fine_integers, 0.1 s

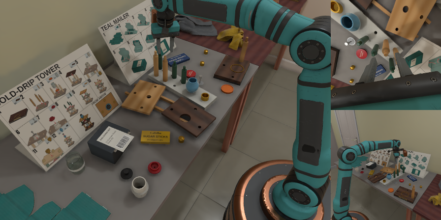R 797 -42 195, 0 0 -100, 65 76 0, 44. Camera 210 736 821, 42 -55 -72, -80 -60 0
79696,-4178,19516,10810,29486,21,4441

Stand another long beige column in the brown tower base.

79725,-4114,19081,10685,29542,21,4441
